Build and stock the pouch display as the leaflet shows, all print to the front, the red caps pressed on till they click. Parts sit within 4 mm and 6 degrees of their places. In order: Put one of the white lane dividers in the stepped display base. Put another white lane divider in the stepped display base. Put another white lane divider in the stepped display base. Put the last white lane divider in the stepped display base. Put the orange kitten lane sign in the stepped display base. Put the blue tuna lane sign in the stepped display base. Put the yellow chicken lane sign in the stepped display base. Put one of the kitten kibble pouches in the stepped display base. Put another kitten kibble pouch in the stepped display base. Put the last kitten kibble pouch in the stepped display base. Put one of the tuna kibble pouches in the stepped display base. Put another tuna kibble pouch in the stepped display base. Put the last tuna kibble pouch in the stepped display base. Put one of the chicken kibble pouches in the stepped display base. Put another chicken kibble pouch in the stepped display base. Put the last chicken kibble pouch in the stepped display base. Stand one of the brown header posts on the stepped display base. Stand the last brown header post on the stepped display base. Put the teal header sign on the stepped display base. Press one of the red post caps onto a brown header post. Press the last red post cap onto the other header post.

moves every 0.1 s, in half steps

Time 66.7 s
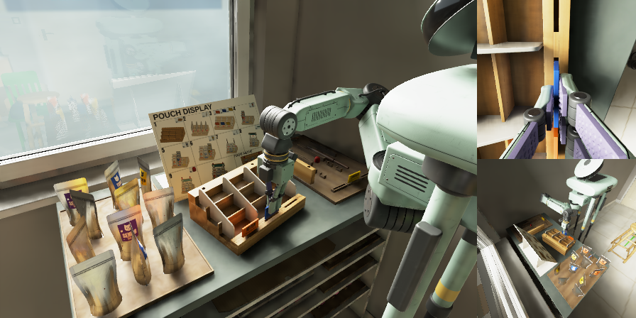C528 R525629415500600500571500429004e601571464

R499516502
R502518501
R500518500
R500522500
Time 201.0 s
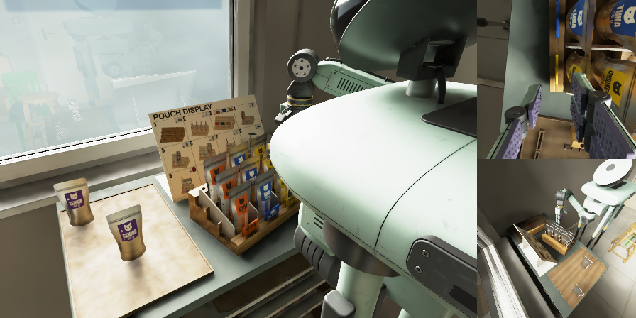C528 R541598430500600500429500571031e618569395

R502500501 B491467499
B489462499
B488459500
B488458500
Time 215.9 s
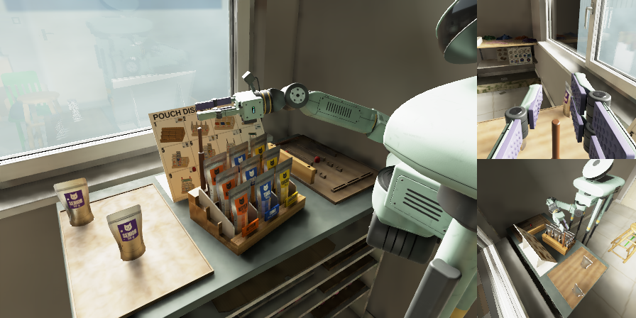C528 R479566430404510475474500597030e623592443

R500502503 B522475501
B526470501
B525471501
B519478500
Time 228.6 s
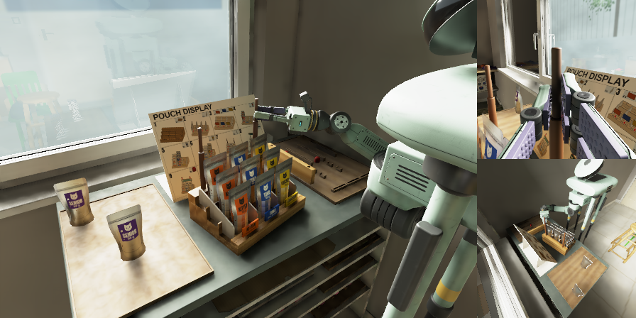C528 R517580466401487500500501600009e651632437

R495500494
R496502495
R498506496
R500510500
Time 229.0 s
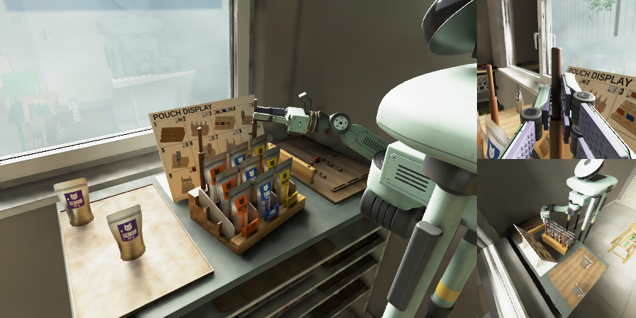C528 R516580464401488500500501600009e651631437

R502512501
R502512501
R500514500
R499500502500500500500
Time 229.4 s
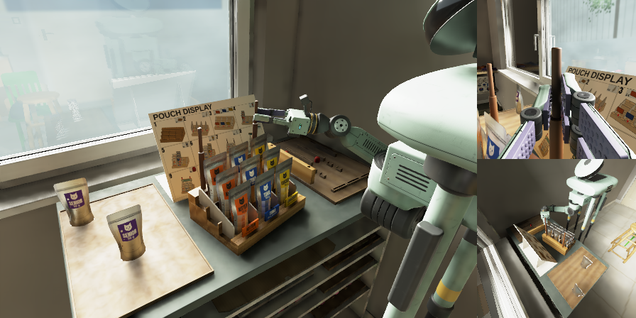C528 R517581464401486500500501600009e651634436

R497500500500500497500
hold
hold
hold
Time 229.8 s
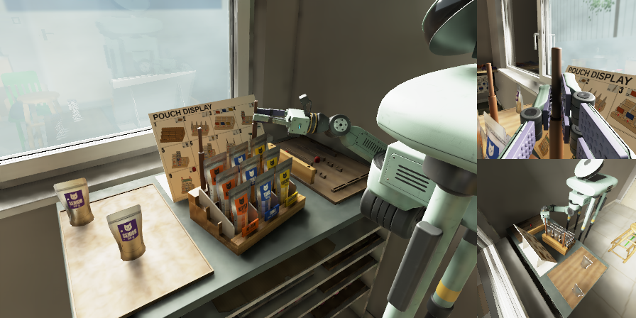C528 R516581464401487500500501600009e651633436

hold
R499498502
R499494502
R500490500
R500492500
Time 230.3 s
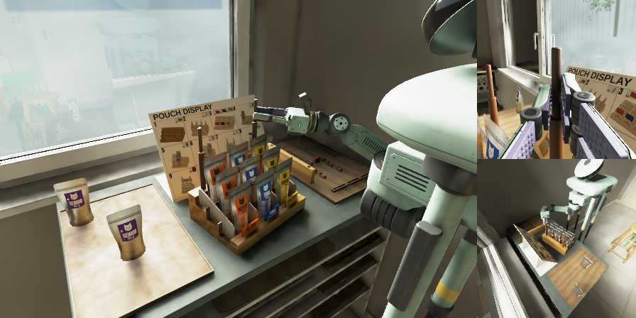C528 R516580465401487500500501600009e651632437

R500494500
hold
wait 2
R501502498
R504502498
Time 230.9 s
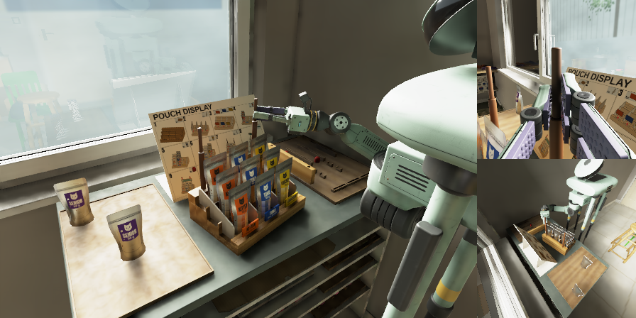C528 R516579465401487500500501600009e651631437

R504504498
R504508498
R501510498
R500510500
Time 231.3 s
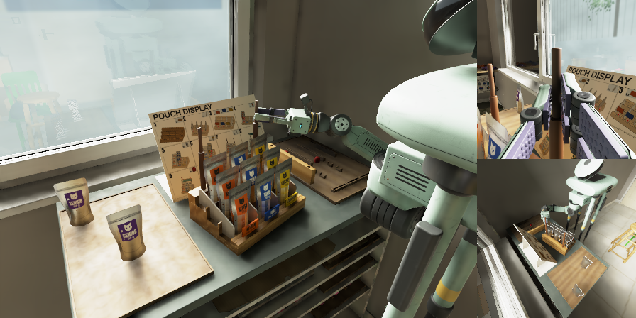C528 R517581464401487500500501600009e652633436

R498510499
R498514499
R499500502
R497500500
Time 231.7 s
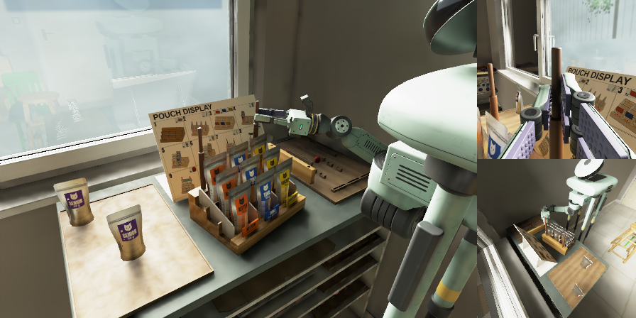C528 R517581464401486501500501600009e651634436

hold
hold
hold
hold
R500498500
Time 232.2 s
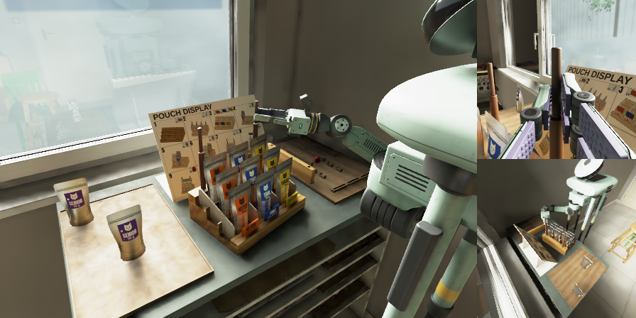C528 R517581464401487500500501600009e651633436

R500494500
R500490500
R500492500
hold
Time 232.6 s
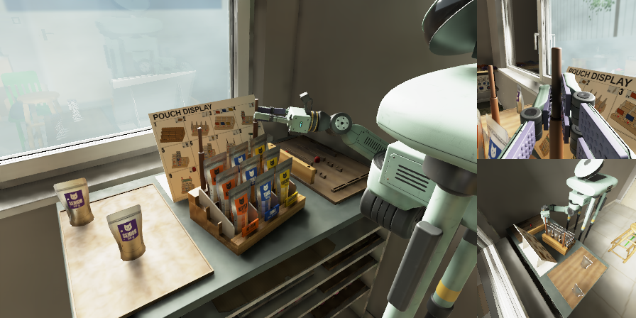C528 R517580464401487500500501600009e652632436

R500498500
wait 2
R498500503
R494502508500500497500
R493502510
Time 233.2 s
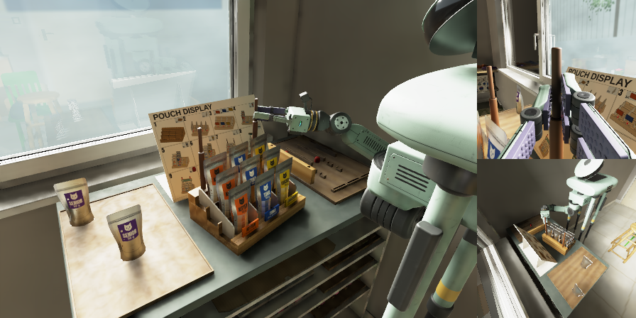C528 R516580465401488500500501600009e651631437

R494502508500500497500
R495500504
hold
hold
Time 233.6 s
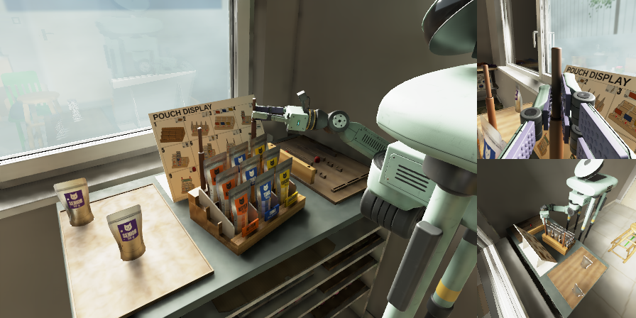C528 R515580466401489500500501600009e651630438

hold
R500502500
hold
R500504500
R500508500
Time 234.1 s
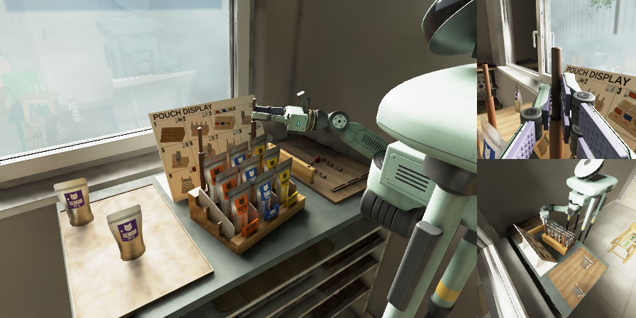C528 R515580466401489500500501600009e651630438

R500510500
R500510500
R500512500
R500514500
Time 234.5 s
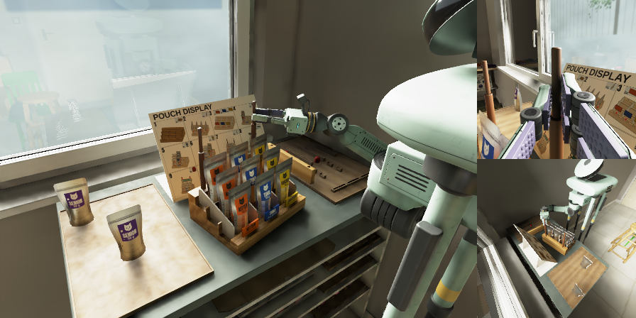C528 R515582466401489500500501600009e650632437

R500510500
R500510500
R500512500
R500512500
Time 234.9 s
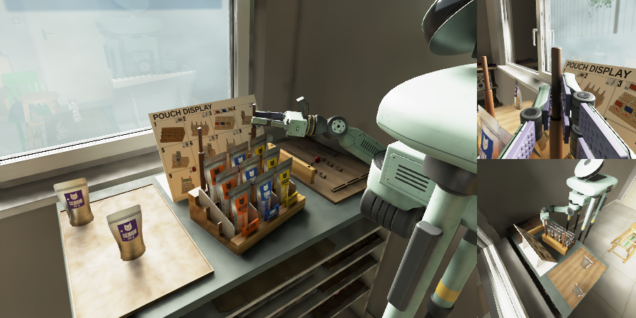C528 R515585466401489500500501600009e650634437

R500510500
R500510500
R500510500
R502510501
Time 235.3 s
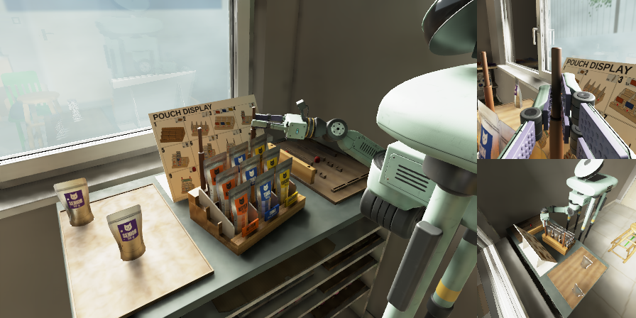C528 R515587466401489500500501600009e650636436

R502510501
R500512500
hold
R500504500
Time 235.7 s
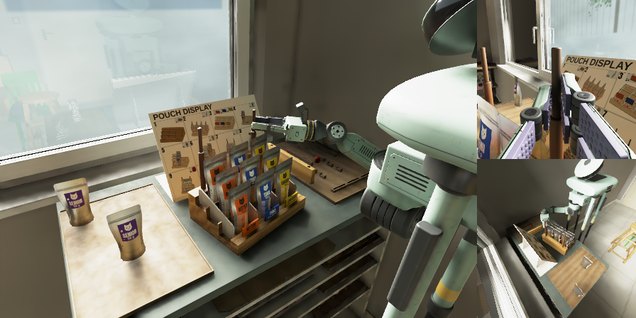C528 R515589466401489500500501600009e650638435

hold
hold
R500502500498500499521
hold
hold
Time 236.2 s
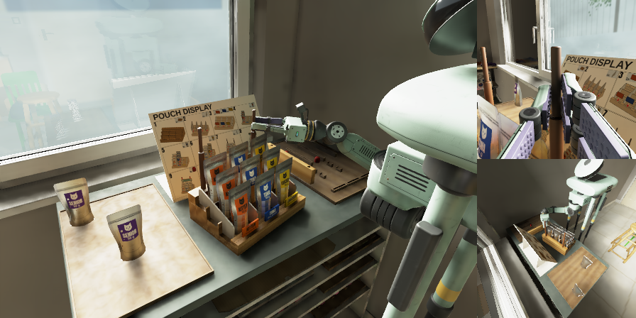C528 R515589466401489500500501600013e650638435

hold
hold
hold
R503498500
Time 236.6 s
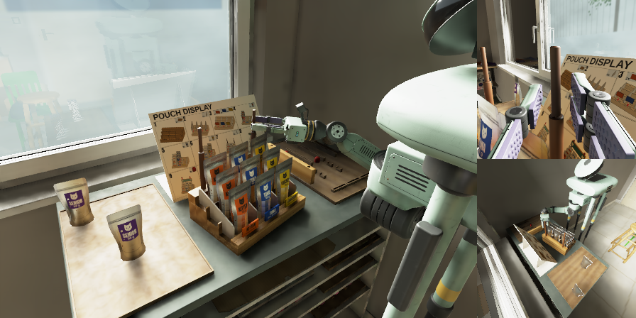C528 R515589466401489500500501600030e650638435

R508492499
R518484499
R530472500
R539474511500488493500
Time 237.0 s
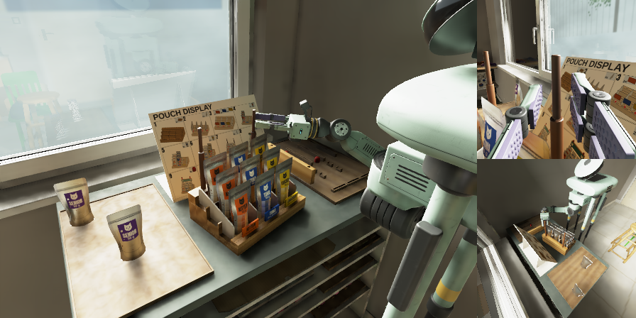C528 R519586466401489500500501600030e651637433

R547482527501470481500
R545494537506454472504e464466560
R539500538509446467500
R533504536514444468500
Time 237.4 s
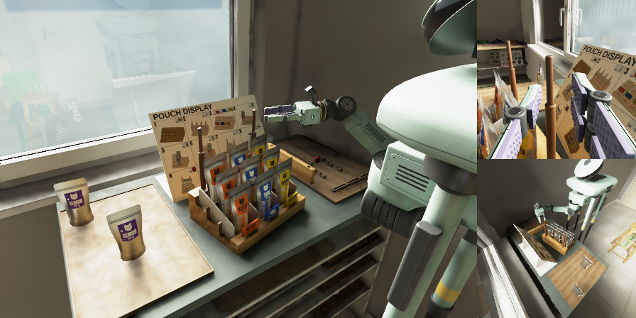C528 R528584472404507474474500597033e646631443

R530508537520444470500
R531510540526444472500
R529510538532446474500
R527510537536448474500
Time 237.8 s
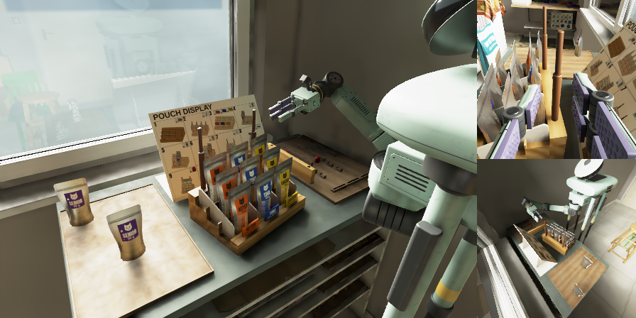C528 R534585480423531444440494579034e632615458

R527514537539450474500
R527518537542452476500
R524524535544452477500e448394517
R521530533545454479500e468356499
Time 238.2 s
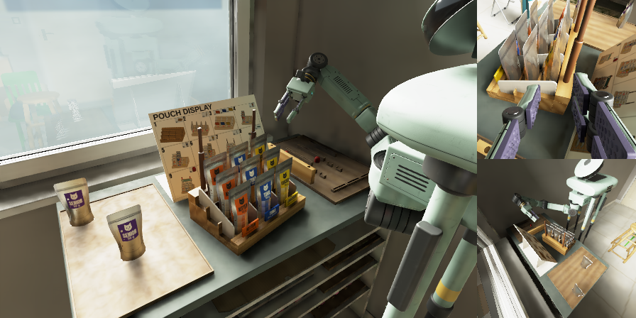C528 R540589488451558435415486551034e618597465

R522532531545454479500e475338480
R522538531543454479500e466360475
R522542531543452479500e461398479
R520548527540450482500e468446489
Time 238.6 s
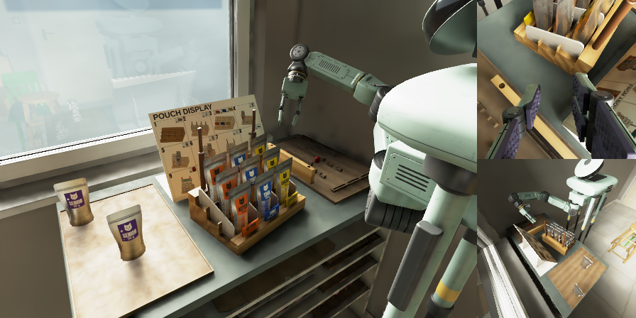C528 R544597494481581445402489517034e612570461

R516550522539448484500e479474495
R513554517535444489500e491492499
R509556514529442491500e496502502
R509556511524442495500e502508504
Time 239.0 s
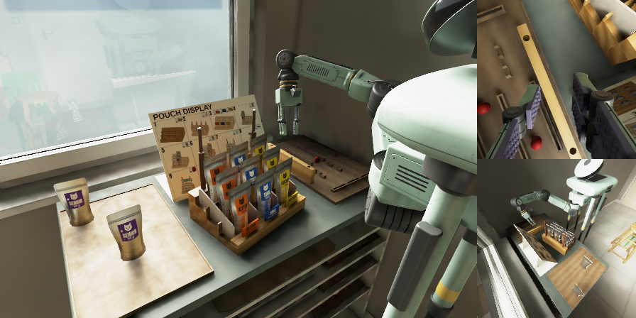C528 R547608498507593464403498476034e609567461

R504556508520442500500e510512503
R504552505513452502500
R500544503502470501500
R502532501497486500500
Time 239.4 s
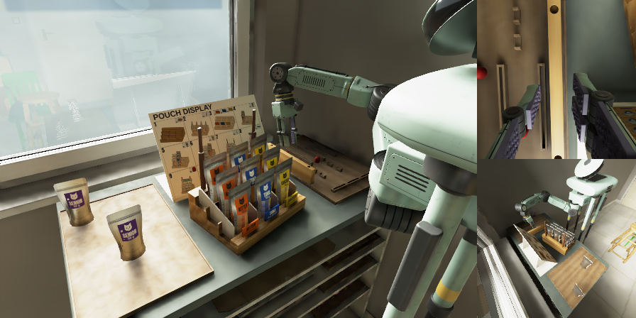C528 R548618499516596476416501446034e611571462

hold
hold
hold
hold
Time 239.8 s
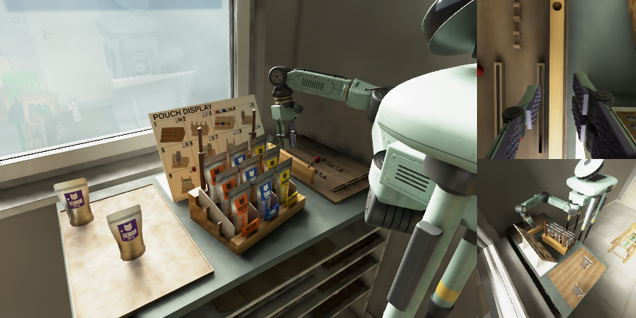C528 R548620499517596476417500444034e611572462

R500514500
R500528500
R500546500
R500554500e506520505
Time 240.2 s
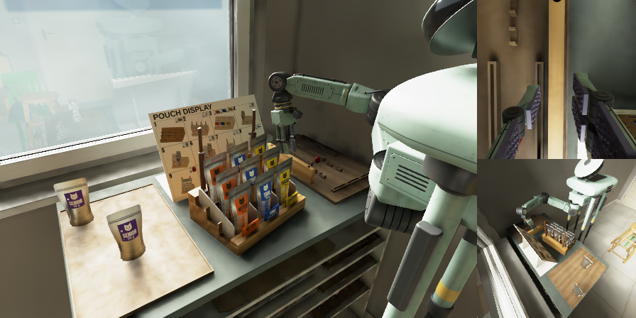C528 R548627499517595475417500444034e612575463

R501556498e506520505
R500550500e506522505
R500538500e504520505
R500526500e503512502
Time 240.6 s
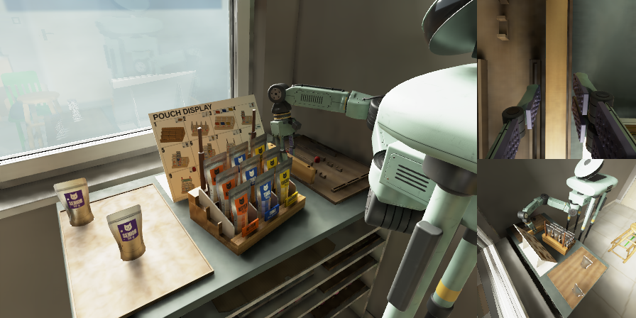C528 R548636499517595475417500444034e613579464

R500512500
hold
hold
R500500500499500502466
hold
